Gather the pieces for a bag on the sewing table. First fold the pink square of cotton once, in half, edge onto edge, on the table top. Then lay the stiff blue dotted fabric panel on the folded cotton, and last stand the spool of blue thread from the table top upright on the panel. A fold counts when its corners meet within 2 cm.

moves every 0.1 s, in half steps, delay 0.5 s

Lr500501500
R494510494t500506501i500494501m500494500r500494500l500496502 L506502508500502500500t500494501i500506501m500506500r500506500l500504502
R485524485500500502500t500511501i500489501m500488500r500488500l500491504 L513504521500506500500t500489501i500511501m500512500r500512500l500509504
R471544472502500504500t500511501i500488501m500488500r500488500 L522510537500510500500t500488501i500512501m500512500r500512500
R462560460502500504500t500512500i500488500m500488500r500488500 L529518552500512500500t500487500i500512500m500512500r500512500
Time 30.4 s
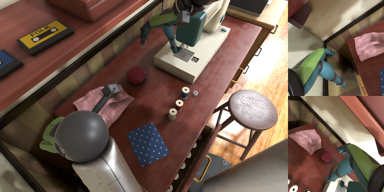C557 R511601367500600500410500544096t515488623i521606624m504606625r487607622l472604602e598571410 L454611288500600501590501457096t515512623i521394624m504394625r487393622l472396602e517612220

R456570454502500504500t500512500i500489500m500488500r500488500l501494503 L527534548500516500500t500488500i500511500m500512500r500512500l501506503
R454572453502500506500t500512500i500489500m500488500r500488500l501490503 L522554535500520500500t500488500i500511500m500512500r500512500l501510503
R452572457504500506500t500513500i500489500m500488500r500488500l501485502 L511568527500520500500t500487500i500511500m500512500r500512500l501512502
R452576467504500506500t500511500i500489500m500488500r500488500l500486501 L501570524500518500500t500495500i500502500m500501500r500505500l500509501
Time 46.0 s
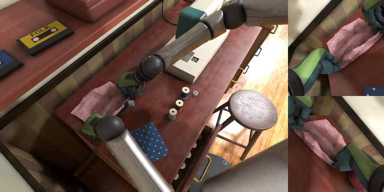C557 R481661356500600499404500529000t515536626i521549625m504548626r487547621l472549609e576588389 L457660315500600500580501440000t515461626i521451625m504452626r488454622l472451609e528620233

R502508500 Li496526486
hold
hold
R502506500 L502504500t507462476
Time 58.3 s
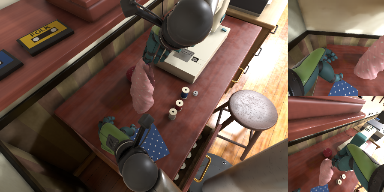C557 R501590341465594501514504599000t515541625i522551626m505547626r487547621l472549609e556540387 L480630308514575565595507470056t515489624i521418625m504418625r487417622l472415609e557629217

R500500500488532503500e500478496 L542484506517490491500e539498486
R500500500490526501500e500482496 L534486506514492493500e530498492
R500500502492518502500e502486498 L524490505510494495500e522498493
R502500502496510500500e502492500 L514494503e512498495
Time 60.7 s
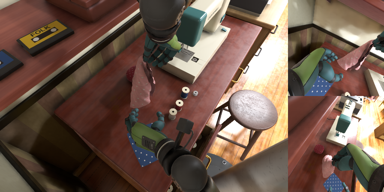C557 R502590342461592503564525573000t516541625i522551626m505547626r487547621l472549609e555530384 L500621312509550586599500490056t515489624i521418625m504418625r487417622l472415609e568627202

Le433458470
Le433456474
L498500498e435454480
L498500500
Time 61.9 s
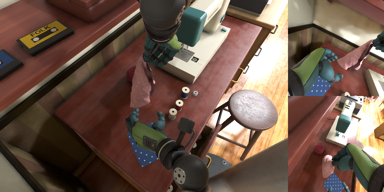C557 R502590342461592503564525573000t516541625i522551626m505547626r487547621l472549609e556530385 L501621312509550586600500490056t515489624i521418625m504418625r487417622l472415609e539612185

Le565538529
Le568538534
Le568536540
L502498502e570532544
Le556524539
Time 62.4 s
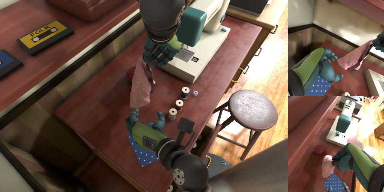C557 R502590342461592503564525573000t516541625i522551626m505547626r487547621l472549609e555530384 L501621312509550586600500490056t515489624i521418625m504418625r487417622l472415609e542614186

L500500500e531512522
Le510504507
hold
hold
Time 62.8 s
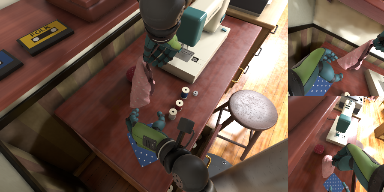C557 R502590342461592503564525573000t516541625i522551626m505547626r487547621l472549609e555530384 L501621312508550586600500490056t515489624i521418625m504418625r487417622l472415609e557622194

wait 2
R502500500498508502500e500486496
R502500498498516502500e500472492
R504500498496526504500e499462488
R506500498494532506500e501456486
R506500498494536506500e503464488
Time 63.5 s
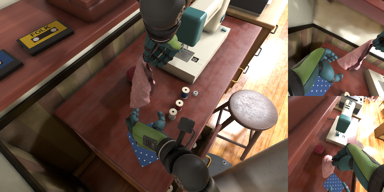C557 R502590342461592503564525573000t516541625i522551626m505547626r487547621l472549609e555530384 L501621312508550586600500491056t515489624i521418625m504418625r487417622l472415609e564625199

R506500498494536506500e500484494
R504500498494536506500
R506500498494534506500
R506502498492534506500
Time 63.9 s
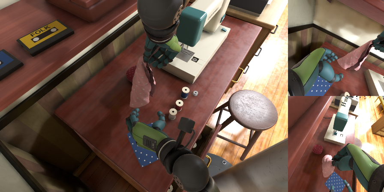C557 R502591342460591506571527564000t516541625i522551626m505547626r487547621l472549609e555525383 L501621312508550586600500491056t515489624i521418625m504418625r487417622l472415609e564625199

R506500498490536507500
R504500498492536508500
R504500498492534506500
R504500498490534505500
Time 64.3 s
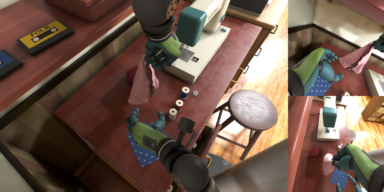C557 R503590342458590514585533541000t516541624i522551626m505547626r487547621l472549609e556520382 L501621312508550586600500491056t515489624i521418625m504418625r487417622l472415609e564625199

R502500500490534507500
R500500500490534507500
R500500498490534505500
R500500498490536505500
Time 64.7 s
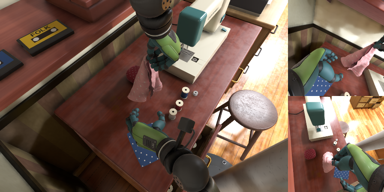C557 R505591342458588519590540516000t516541624i522552626m505547626r487547621l472549609e557522384 L501621312508550586600500491056t515489624i521418625m504418625r487417622l472415609e564625199

R500500500490534505500
R500500500492526506500
R500500500494518504500
R500500500498510502500
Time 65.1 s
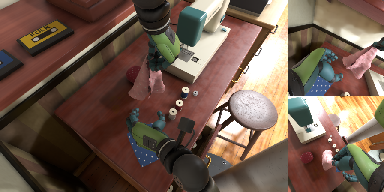C557 R505590342459588524589545489000t516542624i522552626m505547626r487547621l472549609e559523387 L501621312508550586600500491056t515489624i521418625m504418625r487417622l472415609e564625199

hold
R500500500500500500500
hold
hold
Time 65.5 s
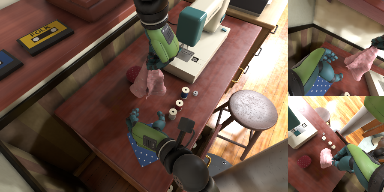C557 R505591342462588527582546466000t516542624i522552626m505547626r487547621l472549609e561524389 L501621312508550586600500491056t515489624i521418625m504418625r487417622l472415609e564625199

hold
hold
hold
hold
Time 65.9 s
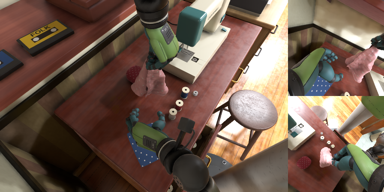C557 R505591342462588528579547460000t516542624i522552626m505547626r487547621l472549609e562525390 L501621312508550586600500491056t515489624i521418625m504418625r487417622l472415609e564625199

hold
hold
hold
hold
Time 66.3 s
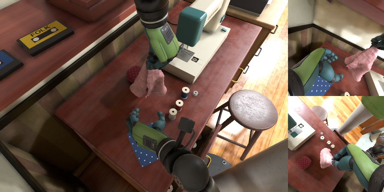C557 R505591342462588528579547460000t516542624i522552626m505547626r487547621l472549609e562525390 L501621312508550586600500491056t515489624i521418625m504418625r487417622l472415609e564625199

hold
hold
hold
hold
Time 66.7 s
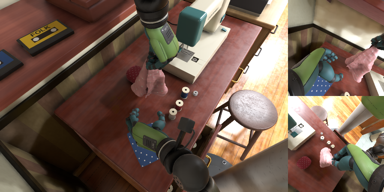C557 R505591342462588528579547460000t516542624i522552626m505547626r487547621l472549609e562525390 L501621312508550586600500491056t515489624i521418625m504418625r487417622l472415609e564625199

L498506508500502500500t500497500i500502500m500501500r500502500l500501500
L497514518500506500500t500492500i500507500m500507500r500507500l500507500
L495522528500508500500t500487500i500512500m500512500r500512500l500512500
L494526536502508500500t500488500i500512500m500512500r500512500l500511500
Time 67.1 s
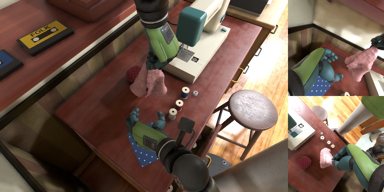C557 R505591342462588528579547460000t516542624i522552626m505547626r487547621l472549609e562525390 L501621312508550586600500491056t515489624i521418625m504418625r487417622l472415609e564625199

L492528540502508500500t500490500m500511500r500506500l500510500
L494528538500510500500t500498500i500505500m500505500r500506500l500505500
L494524530500508500500t500498500m500503500l500504500
L495518520500504500500t500498500m500501500
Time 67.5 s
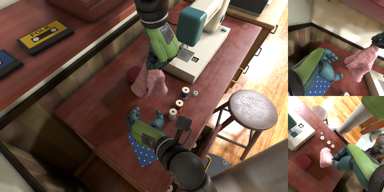C557 R505591342462588528579547460000t516542624i522552626m505547626r487547621l472549609e562525390 L500623315511550586599500488047t515484624i521422625m504422625r487422622l472419609e562625200

L497508512500502500500t500492499i500505499m500502500
Lt499500500i500501500m500501500
Lt500495499i500504499m500502500
Lt500502501i500498500m500499500
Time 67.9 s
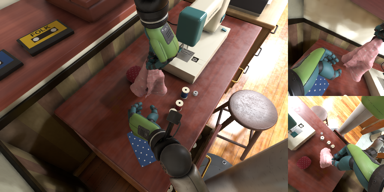C557 R505591342462588528579547460000t516542624i522552626m505547626r487547621l472549609e562525390 L499628322516550585598500482026t515474624i521433625m504433625r487431622l472431609e557626204

Lm500499500
hold
hold
hold
L505500516
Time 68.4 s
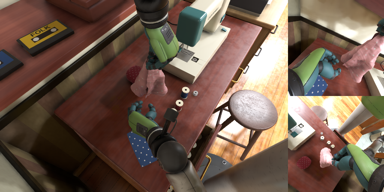C557 R505591342462588528579547460000t516542624i522552626m505547626r487547621l472549609e562525390 L499631325518550585598500480018t515470624i521437625m504436625r487434622l472432609e555626206

L508500534
R500500500 L508498540
L504498534
L504498530
L505500524
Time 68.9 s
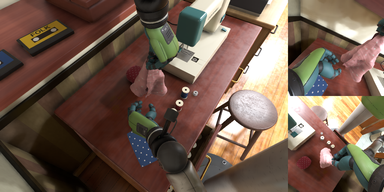C557 R505591342462588528579547460000t516542624i522552626m505547626r487547621l472549609e562525390 L499631325518550585598500480022t515472625i521435625m504434625r487434622l472432609e555626206

L503500514
hold
hold
hold
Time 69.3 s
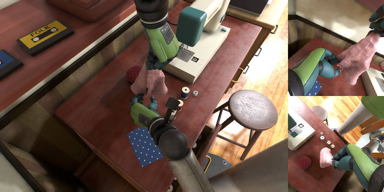C557 R505591342462588528579547460000t516542624i522552626m505547626r487547621l472549609e562525390 L500630333518550585598500480022t515472625i521435625m504434625r487434622l472432609e556628213

hold
Lt500496500i500502500m500502500r500504500l501504500
Lt500494500i500504500m500505500r500506500l501506500
Lr500506500l500506500
Lt500495500i500504500m500505500r500506500l500506500
Lt500495500i500504500m500505500r500506500l500506500
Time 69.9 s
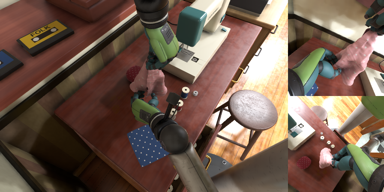C557 R505591342462588528579547460000t516542624i522552626m505547626r487547621l472549609e562525390 L501630336518550585598500480022t515472625i521435625m504434625r487434622l472432609e557629217

Lt500495500i500504500m500505500r500506500l500506500
Lt500495500i500504500m500505500r500506500l500506500
Lt500495500i500504500m500505500r500506500l500506500
Lt500495500i500504500m500505500r500506499l500506500
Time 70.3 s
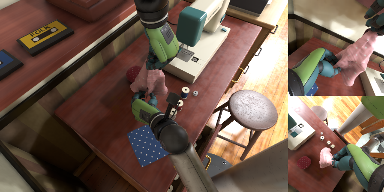C557 R505591342462588528579547460000t516542624i522552626m505547626r487547621l472549609e562525390 L501630336518550585598500480013t515466625i521438625m504439625r487440622l472438609e557629217

Lt500494500i500505500m500505500
Li500505500m500505500
Lt500494499i500506499m500506499
Lt499497499i500508498m500505499
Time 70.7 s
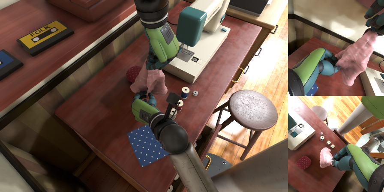C557 R505591342462588528579547460000t516542624i522552626m505547626r487547621l472549609e562525390 L501630336518550585598500480003t515461625i521442625m504444625r487447622l472445610e557629217

Lt500486496i500507498m500503498
Lt502470488i499515494m501507496
Lt505455477i498522489m501511493
Lt506453472i497527486m501513492
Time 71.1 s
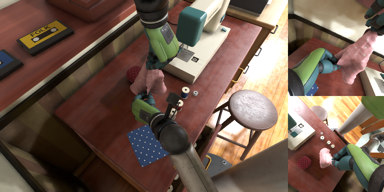C557 R505591342462588528579547460000t516542624i522552626m505547626r487547621l472549609e562525390 L501630336518550585598500480000t516459626i521446626m504449626r487452621l472451610e557629217

hold
hold
Lt506456473
hold
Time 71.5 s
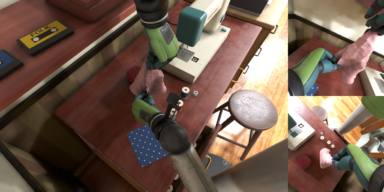C557 R505591342462588528579547460000t516542624i522552626m505547626r487547621l472549609e562525390 L501630336518550585598500480000t516456625i522445627m504451626r487453621l472451610e557629217

hold
hold
hold
hold
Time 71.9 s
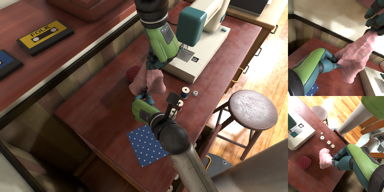C557 R505591342462588528579547460000t516542624i522552626m505547626r487547621l472549609e562525390 L501630336518550585598500480000t515454625i522444627m506450626r487453621l472451610e557629217

hold
hold
hold
hold
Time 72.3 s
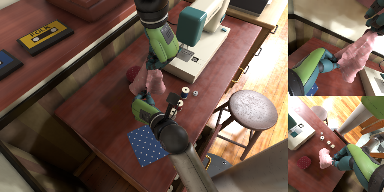C557 R505591342462588528579547460000t516542624i522552626m505547626r487547621l472549609e562525390 L501630336518550585598500480000t515454625i522443627m506450626r487453621l472451610e557629217

hold
hold
hold
hold
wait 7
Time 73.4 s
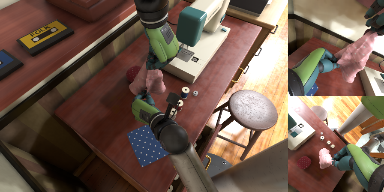C557 R505591342462588528579547460000t516542624i522552626m505548626r487547621l472549609e562525390 L501630336518550585598500480000t515453625i522443627m506450626r487453621l472451610e557629217

hold
hold
hold
hold
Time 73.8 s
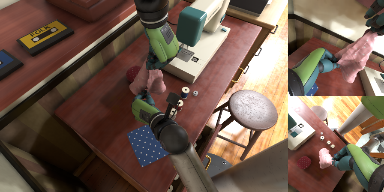C557 R505591342462588528579547460000t516542624i522552626m505548626r487547621l472549609e562525390 L501630336518550585598500480000t515453625i522443627m506450626r487453621l472451610e557629217

hold
hold
hold
hold
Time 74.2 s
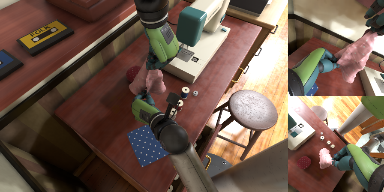C557 R505591342462588528579547460000t516542624i522552626m505548626r487547621l472549609e562525390 L501630336518550585598500480000t515453625i522443627m506450626r487453621l472451610e557629217

hold
hold
hold
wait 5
R500500500498506502500 L494498494496498502500
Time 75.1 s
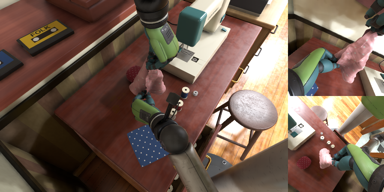C557 R505591342462588528579547460000t516542624i522552626m505548626r487547621l472549609e562525390 L501630336518550585598500480000t515453625i522443627m506450626r487453621l472451610e557629217

R500502500494512504500 L489494485494496506500
R500506500492522508500 L483490477489494509500
R498508502489528509500 L478490469485494511500
R498508502485532509500 L474486465485492513500
R500508500485532511500 L474484467485492515500
R500508502485532511500 L476480469483492515500
R498506502485532511500 L476478469483492515500
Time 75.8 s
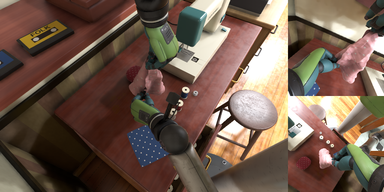C557 R505591342462588528577547456000t516542624i522552626m505548626r487547621l472549609e562525391 L500630334515552584598502481000t515453625i522443627m506450626r487453621l472451610e557629217

R498508502487532511500 L478476471485492513500
R500508500487532511500 L479474473485492513500t506459475
R500508500485532511500 L479472473485490513500
R498508502485532511500 L481470477485490513500t506460475
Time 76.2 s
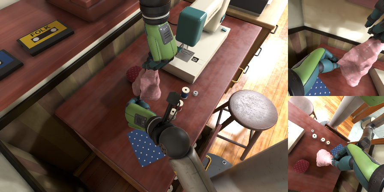C557 R505593342462588529561547436000t516542624i522552626m505548626r487547621l472549609e567528396 L494627327505562578599509486000t515452624i522443627m506450626r487453621l472451610e556629215

R498508502487532511500 L485468479483492515500
R500508502487530511500 L485466481483492515500
R500508500485530513500 L487466483485492513500
R498508502485532513500 L489462487485492513500
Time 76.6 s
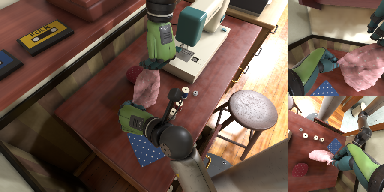C557 R505594342462588529538544419000t516542624i522552626m505548626r487547621l472549609e572530400 L488622320493571570598518490000t515451624i523442627m506450626r487453621l472451610e554628215

R498508502485532511500 L491460489485492513500
R500508500485532511500 L492460492485492513500
R500508500487532511500 L494460494483492515500
R498508502487530511500 L496460498483492515500
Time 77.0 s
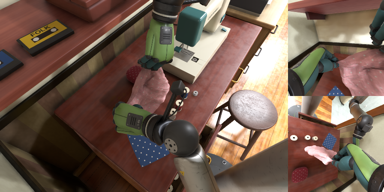C557 R504596342461587530514537408000t516542624i522552626m505548626r487547621l472549609e578532404 L484616315481577560596528494000t515450624i523442628m505450626r487453621l472451610e551628217

R498506502487526509500 L496468500487494511500
R500506502490520507500 L496474498492494508500
R500502502496512506500 L498486498496496504500
L500496500498498502500
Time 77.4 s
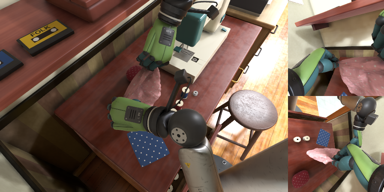C557 R504598342461587530491528405000t516542624i522552626m505548626r487547621l472549609e583535408 L482608312471581552593536496000t515450623i523442628m505450626r487453621l472451610e546627221

R500500500500500500500
hold
L498500498
hold
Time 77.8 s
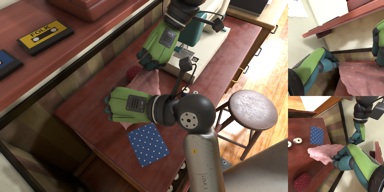C557 R504599342460587530469518406000t516542624i522552626m505548626r487547621l472549609e587537410 L480600311460582541589545497000t515450624i523442628m505450626r487453621l472451610e542626227

hold
hold
hold
hold
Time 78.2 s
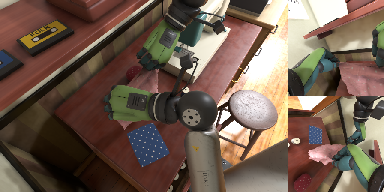C557 R504599342460587530466516407000t516542624i522552626m505548626r487547621l472549609e587538410 L481599311459582539589546497000t515450624i523442628m505450626r487453621l472451610e542626228

hold
hold
hold
hold
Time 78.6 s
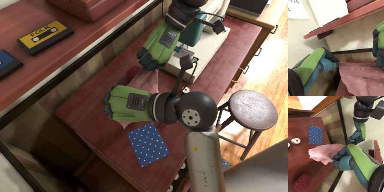C557 R504599342460587530466516407000t516542624i522552626m505548626r487547621l472549609e587538410 L480599311459582539589546497000t515450624i523442627m505450626r487453621l472451610e542626228

hold
hold
hold
hold
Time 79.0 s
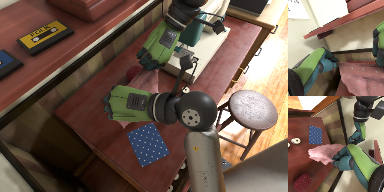C557 R504599342460587530466516407000t516542624i522552626m505548626r487547621l472549609e587538410 L480599311459582539589546497000t515450624i523442627m505450626r487453621l472451610e542626228

hold
hold
hold
hold
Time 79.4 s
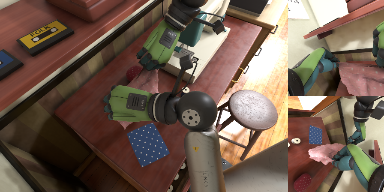C557 R504599342460587530466516407000t516542624i522552626m505548626r487547621l472549609e587538410 L480599311459582539589546497000t515450624i523442627m505450626r487453621l472451610e542626228

hold
hold
hold
hold
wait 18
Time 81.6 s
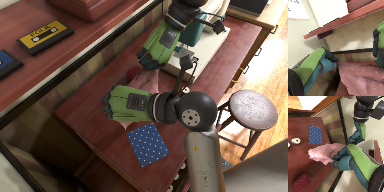C557 R504599342460587530466516407000t516542624i522552626m505548626r487547621l472549609e587538410 L480599311459582539589546497000t515450623i523442627m505450626r487453621l472451610e542626228

hold
hold
hold
hold
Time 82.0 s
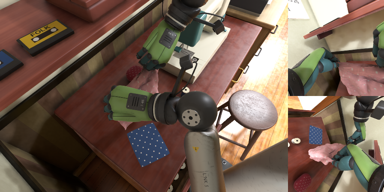C557 R504599343460587530466516407000t516542624i522552626m505548626r487547621l472549609e587538410 L480599311459582539589546497000t515450623i523442627m505450626r487453621l472451610e542626228

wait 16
R498504502502500500500 L498502502
R490514505506500506500 L490514507
R479528509511500513500 L477526513
R465540516515498519500 L463538522500502498500
R453548524519498523500 L452546529500504496500
R446548531519500523500 L444544535498504496500
R444544531515500521500 L442540535496506496500
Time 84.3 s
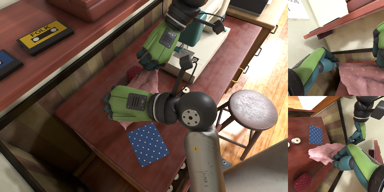C557 R503599343460586530466517407000t516542624i522552626m505548626r487547621l472549609e587538410 L480599311459582539589546497000t515450623i523442627m505450626r487453621l472451610e542626228

R442544531511500517500 L442542533496506496500
R444548529507500510500t505540475 L442548529496506496500
R446552527504500506500 L444550527494506494500
R448554527 L448552527494506494500
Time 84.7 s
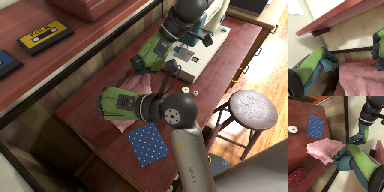C557 R496607347449577539465522409000t516543624i522552626m505548626r487547621l472549609e584544409 L473607316461583540590544496000t515450623i523442627m505450626r487453621l472451610e540626228

R449554525 L448554527496506496500
R451554523 L449554525496508496500
R453560524498500498500 L451558523494508494500
R457564524494500494500 L457562524494506494500
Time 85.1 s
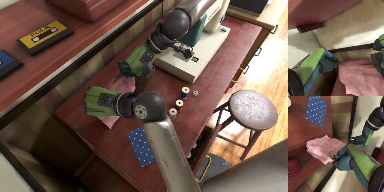C557 R483617353441567545462526411000t516543624i522552626m505548626r487547621l472549609e580553406 L460617323465586538591541491000t515449623i523442628m505450626r487453621l472451610e535623232

R461562520492498492500 L463564522494506494500
R463566520493498490500 L463566520492508494500
R465562518493500490500 L465562518494508494500
R469558516491500489500 L469558518496506496500
